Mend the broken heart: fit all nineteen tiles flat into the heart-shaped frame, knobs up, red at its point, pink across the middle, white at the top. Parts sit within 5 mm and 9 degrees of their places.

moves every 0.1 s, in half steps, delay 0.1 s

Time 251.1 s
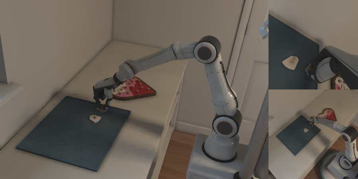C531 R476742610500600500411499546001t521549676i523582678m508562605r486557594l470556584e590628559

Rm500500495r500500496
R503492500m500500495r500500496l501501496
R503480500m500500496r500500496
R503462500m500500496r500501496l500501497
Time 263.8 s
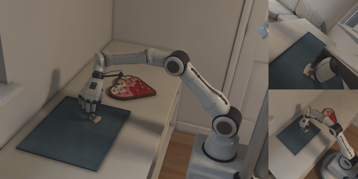C531 R468742587500600500469500405001t521549676i523580678m509562603r486557592l470556583e562654574

R503492500m500500495r500500496l501501496
R503480500i501495499m500500495r500500496
R503460500m500500496r500501496l501501497
R501448498m500500496r500501496l500501497
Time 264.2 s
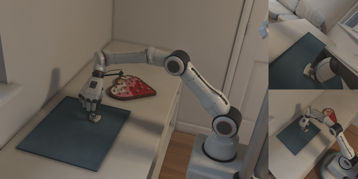C531 R468739587500600500469500405000t521550676i523581678m509561597r486557587l470557578e563653574

R500454500
R502468501m500501497r500501497l500501497
R503482500
Rm500501498r499502498
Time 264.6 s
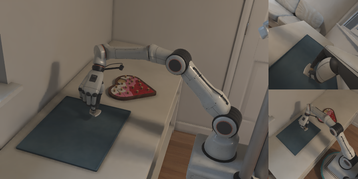C531 R468731587500600500469500405000t521550676i523581678m509562593r486558583l469558574e564651573

hold
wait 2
R503498505500504500500
R506498515500512503500
R511498527500520503500
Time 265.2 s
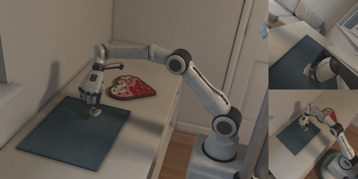C531 R468731587500600500468501405001t521550676i523581678m510563592r486560581l469559574e564651573

R515496535500528503500
R516498541500534503500
R518496545500536503500
R516498547503536503500
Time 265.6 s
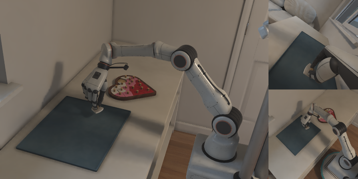C531 R470731594499600501453500412001t521550676i523581678m510563592r486560581l469559574e571646574

R516498547503536503500
R518498545502536504500
R518496545502536504500
R518496545502536504500
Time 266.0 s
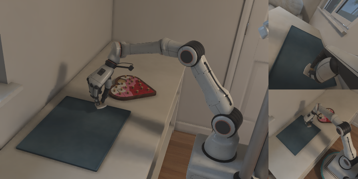C531 R474731605498600502428499431001t521550676i523581678m510563592r486560581l469559574e578640574

R516498547500536503500
R516498547500536503500
R518498545503536503500
R518496545503536503500
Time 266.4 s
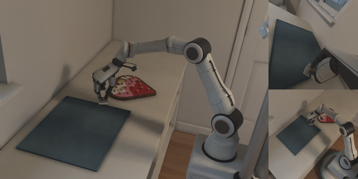C531 R477731616497600502411498454001t521550676i523581678m510563592r486560581l469559574e584636574

R518496545502536504500
R518498545502536504500
R518498545502536504500
R516498544500536503500
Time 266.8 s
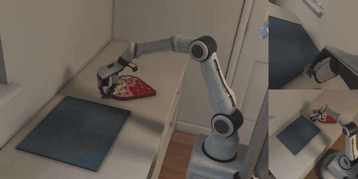C531 R480730626495600503402496480001t521550676i523581678m510563592r486560581l469559574e589633573

R516498544500536503500
R516496547502536504500
R518498545503536503500
R516496544500538503500
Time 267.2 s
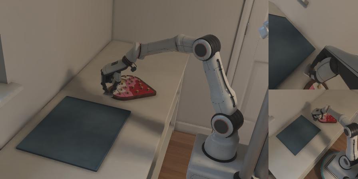C531 R483731636494600504400494508001t521550676i523581678m510563592r486560581l469559574e592631572

R516498544500536503500
R516498547502536504500
R516498547502536504500
R516498544500536503500
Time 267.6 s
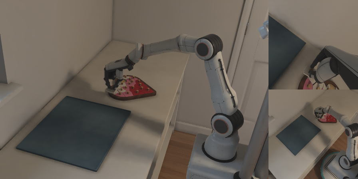C531 R487730647492600505407491535001t521550676i523581678m510563592r486560581l469559574e594630571

R518498545502536501500
R516498544502536501500
R516498544500536503500
R518498545500538503500
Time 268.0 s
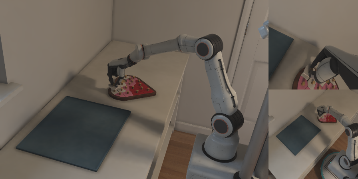C531 R490730657492599506420490559001t521550676i523581678m510563592r486560581l469559574e594630572

R518498545500536503500
R515498545500536503500
R516498547500536503500
R518498545502536501500
